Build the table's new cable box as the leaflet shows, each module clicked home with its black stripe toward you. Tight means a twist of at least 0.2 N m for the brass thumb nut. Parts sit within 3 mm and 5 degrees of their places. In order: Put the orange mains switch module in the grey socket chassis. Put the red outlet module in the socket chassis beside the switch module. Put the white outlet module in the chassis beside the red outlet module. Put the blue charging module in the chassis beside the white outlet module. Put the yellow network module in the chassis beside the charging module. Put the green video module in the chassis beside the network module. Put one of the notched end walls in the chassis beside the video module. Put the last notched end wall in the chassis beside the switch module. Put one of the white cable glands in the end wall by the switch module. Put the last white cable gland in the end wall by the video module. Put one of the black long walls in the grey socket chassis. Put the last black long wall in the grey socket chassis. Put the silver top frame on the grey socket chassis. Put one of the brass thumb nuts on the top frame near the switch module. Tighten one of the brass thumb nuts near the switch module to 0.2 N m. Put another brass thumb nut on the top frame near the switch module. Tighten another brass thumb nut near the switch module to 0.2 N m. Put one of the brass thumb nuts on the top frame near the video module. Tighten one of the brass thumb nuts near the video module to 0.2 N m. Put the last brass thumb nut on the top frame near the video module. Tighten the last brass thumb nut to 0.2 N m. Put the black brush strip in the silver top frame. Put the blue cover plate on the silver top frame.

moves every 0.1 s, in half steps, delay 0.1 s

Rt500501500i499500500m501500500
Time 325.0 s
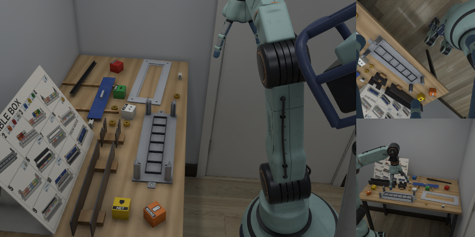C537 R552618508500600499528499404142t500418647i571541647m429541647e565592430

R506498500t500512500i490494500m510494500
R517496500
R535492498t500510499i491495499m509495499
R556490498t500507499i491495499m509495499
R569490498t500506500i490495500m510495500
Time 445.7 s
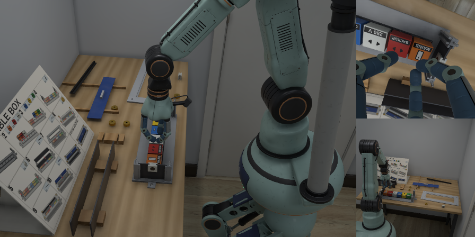C537 R495675464501600498475498403021t500464647i508505646m492505647e558552471

R512506620503534499500
R513506623503536499500
R515506625503536499500
R515508625503536499500
R513508623503534499500
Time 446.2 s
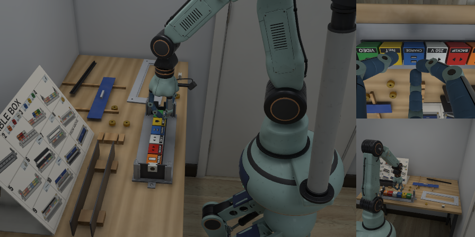C537 R499676497501600498445498416021t500464647i508505646m492505647e558552476

R513506625504534500500
R513506625504536500500
R513506625503536499500
R515506625503536499500
R513508625503534499500
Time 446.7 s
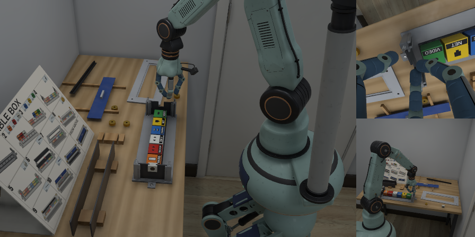C537 R504678533501600498419499441021t500464647i508505646m492505647e551557490

R513508625503534499500
R513508625503536499500
R513506625503536499500
R513506623503534499500
R515506625502534501500
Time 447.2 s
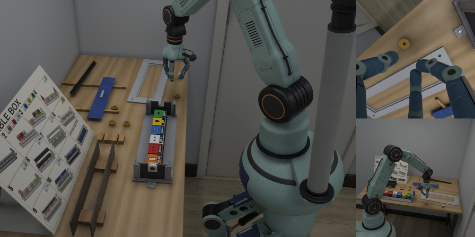C537 R507679567501600498404501471021t500464647i508505646m492505647e546566508

R513508623502534501500
R512512620503534499500
R511520611503532499500
R511538596502528501500
R508552574502522501500
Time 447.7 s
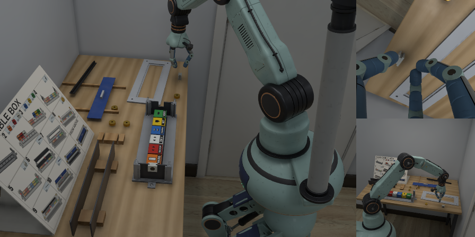C537 R511683596501600498400501498021t500464647i508505646m492505647e544577525

R505548543502512501500
R502536518
R499520504
R498506499502500501500
hold
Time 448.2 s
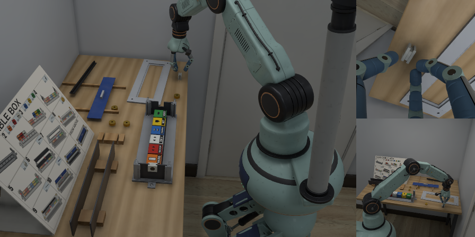C537 R512692604501600499400501506021t500464647i508505646m492505647e543588535

hold
R500510500
R500520500
R500532500
R501538498
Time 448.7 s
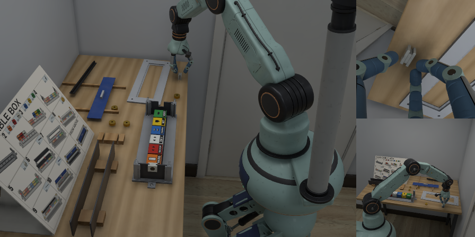C537 R512696604501600499400501506021t500464647i508505646m492505647e543589536

R503530499
R504516500
R504508500
hold
hold
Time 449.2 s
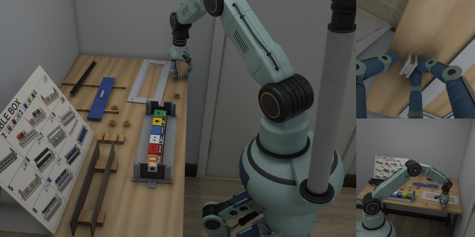C537 R513701604500600499400501506021t500464647i508505646m492505647e542591537

hold
Rt500503502i499499500m501499500
hold
Rt500503502
Rt500506500
Rt500507500
R500500500500498500500t500508499
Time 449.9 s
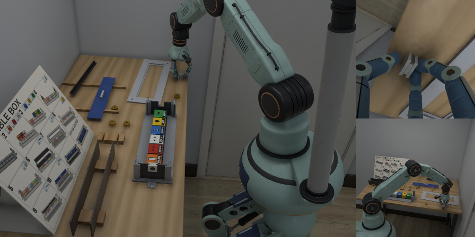C537 R513701604500600499400501506016t500470649i508504647m492504647e542591537

Rt500508499
Rt500508499
Rt500508498i499500500m501500499
Rt500509498i498499500m502499499
Rt500511497i498497500m502497499
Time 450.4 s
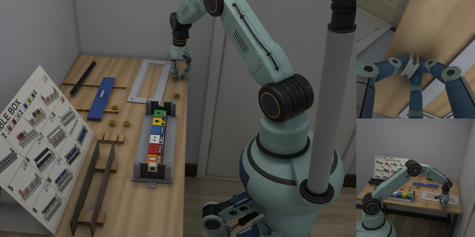C537 R513701604501600499400501505011t500478649i507505647m492505647e542591537

Rt500511496i498495499m503495499
R500498500t500513494i498493497m503492497
R500488500i498492497
R500476496500504500500
R495468474500516500500
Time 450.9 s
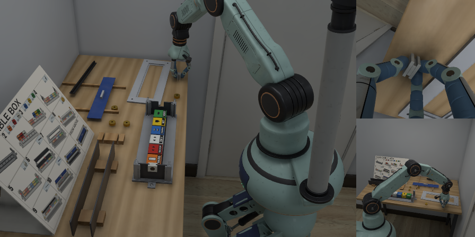C537 R512699604500600499400501506010t500480648i507506647m493506647e542589536

R489468449500530500500
R485472432500540500500
R483474425500546500500
R482476418498550499500
R481478414498554499500
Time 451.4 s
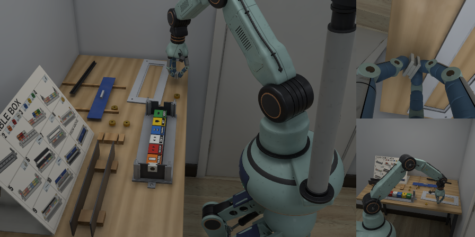C537 R509691588500600500408500538010t500480648i507506647m493506647e542577523

R480478411500556500500
R479476409500558500500
R478474406498558499500
R480476407498558499500
R480476407498558499500
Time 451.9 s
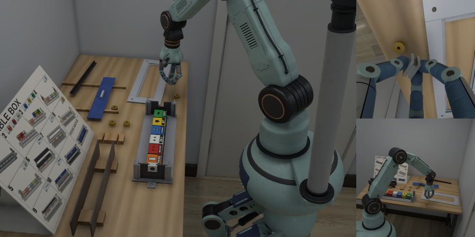C537 R504686566501600500436500577010t500480648i507506647m493506647e543568510

R480476411499556502500
R482480418499552502500
R484484423498548499500
R485492428498546499500
R485500437498540499500
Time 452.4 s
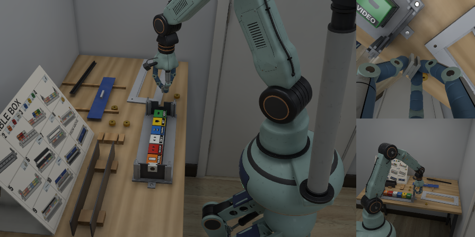C537 R499680542501600501481500598010t500480648i507506647m493506647e546560495

R489508455497528501500
R494516476499514502500
R497512492500506500500
hold
hold
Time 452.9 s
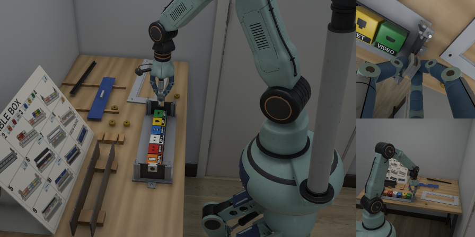C537 R496682532501600500504500600010t500480648i507506647m493506647e546560491

R502500501
hold
hold
R503502499502502511500
R504506500504504523500
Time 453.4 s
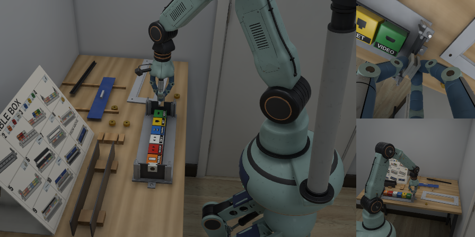C537 R496682532501600500504500600010t500480648i507506647m493506647e546560491

R504506500505502526500
R504508500502500522500
R502510501501500515500
R502510501
R504506500
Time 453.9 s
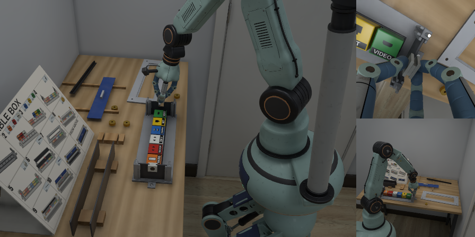C537 R497684532482598503505498600010t500480648i507506647m493506647e550557490

R504502500501500498500
R500502500500500489500
R494504500500500478500
R494506500499500474500
R496508500500500477500
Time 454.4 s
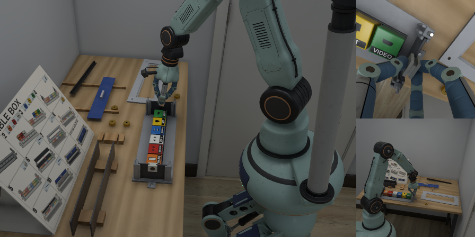C537 R497685532492600503505498600010t500480648i507506647m493506647e546559491

R497504501501500487500
hold
R500500500
hold
R500502500
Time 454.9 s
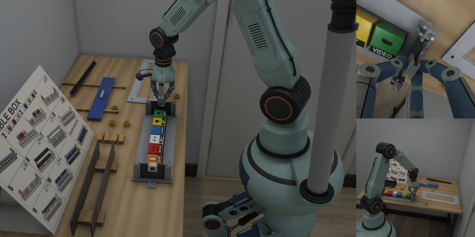C537 R497686532500600503505497600010t500480648i507506647m493506647e544561492

R500508500
R498516499
R498520499
R500518500
hold
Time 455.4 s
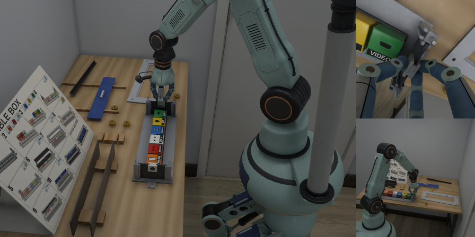C537 R497690532500600503505497600010t500480648i507506647m493506647e542562493

R500502500
hold
hold
Rt500496499i501499499m497498499
Rm494497500
Rt500496499m494497500
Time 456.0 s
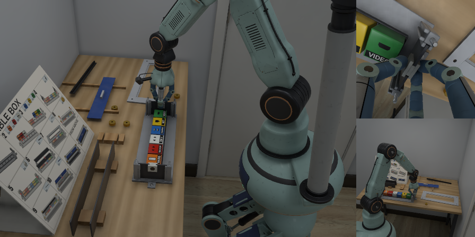C537 R497690532500600503505497600013t500477647i507506647m491506646e542562493

Rt500496499m495497500
Rt500496499i501499500m498497500
Rt500493500m501496500
Rt500492501m503497500
Rt500491501m503498500
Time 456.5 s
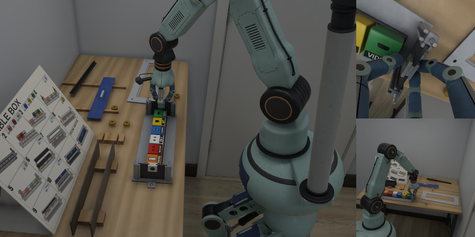C537 R497690532500600503505497600018t500471646i508506646m489505647e542562493

Rt500490501m505499499
Rt500490501m506499498
Rt500489501
Rt500490501m503498498
hold
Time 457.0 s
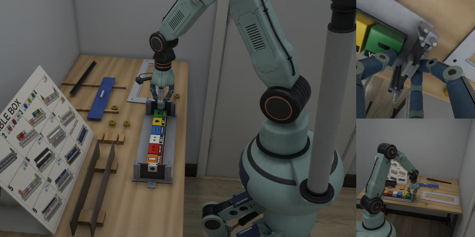C537 R497690532500600503505497600024t500459647i509506647m494506647e542562493

R499498502
R500494504
R499480504t500508500m496499501
R499468502m495500501
R500468500t500508499m497501501
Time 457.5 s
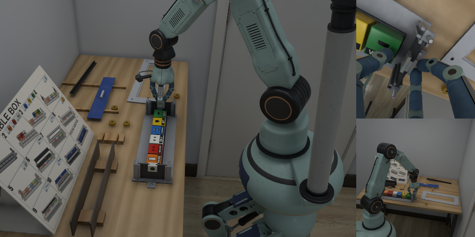C537 R496687533500600503505497600024t500458648i509505647m493504646e543561493

R500476500m500501500
R500488500t500502499
hold
R500500500
hold
R501498498t500506500i508505500m492505500
R497492492500498500500t500512500
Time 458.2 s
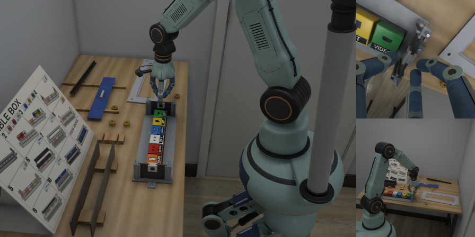C537 R496683532500600503505497600022t500464647i509505646m491505647e546559491

R493484480500492500500t500512500m493504500
R483482455498480499500t500503500i502501500m498501500
R475484431499468497500t500500499i496498498m504497498
R467490417501462498500t500504500i501501500m499500500
R466496410498460499500t500505499i497499498m503498498
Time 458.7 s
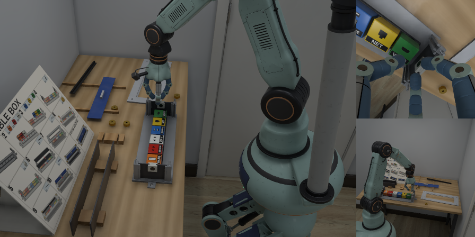C537 R491679519501600503483497599022t500475646i514508646m486508646e547557485

R464498403498456499500t500508497i493496496m507496496
R461500395498452499500t500510496i488493494m512493494
R458500390498450499500i491494495m509495495
R458500390498450499500t500497503i509505504m491505504
R457498392498452499500
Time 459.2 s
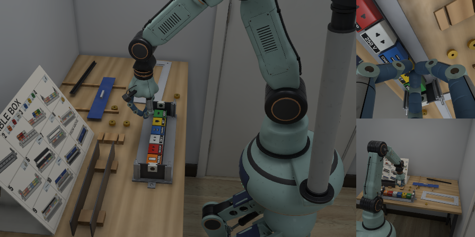C537 R481678493501600503446498584003t500487643i507503641m493503641e546558479

R457498392496452499500t500494503
R457500392496450499500
R459500393498450499500
R458498390497450501500
R459500393497452501500
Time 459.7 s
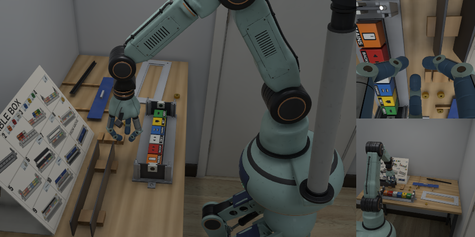C537 R469678460501600502411500546024t500480647i517510646m483509646e537562468

R463502400498456499500
R464502407498458499500
R467508413497460501500
R470514422497464501500
R479520447498476499500
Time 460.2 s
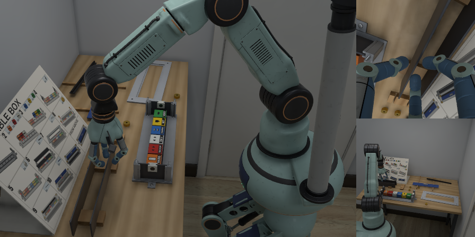C537 R460679438501600502401500512024t500480647i517510646m483509646e530568460

R489522472498488499500
R495514490
hold
hold
hold
